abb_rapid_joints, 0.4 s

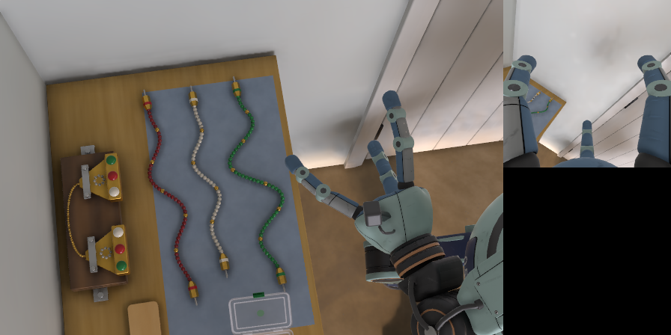R joints -25 -13 144 -85 93 -128, 287 -138 383, 31 -95 -8, -95 -31 -1, 142, tips 0 -82 147, 71 41 147, -71 41 147. Torso joints 227. Base. Camera 452 167 1299, -4 -29 -96, -99 10 1
MoveAbsJ [-24.5,-12.7,144.0,-84.9,93.2,-128.4], vmax, fine, tool0;
g_MoveTo 142.1;
Set_thumb [0.0,-81.8,146.7];
Set_index [70.7,40.7,146.7];
Set_middle [-70.7,40.7,146.8];
Set_torso [226.8];
Set_base [0.0,0.0,0.0];

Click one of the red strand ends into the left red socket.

MoveAbsJ [-24.5,-12.8,144.1,-84.9,93.2,-128.4], vmax, fine, tool0;
Set_base [20.7,37.5,0.0];
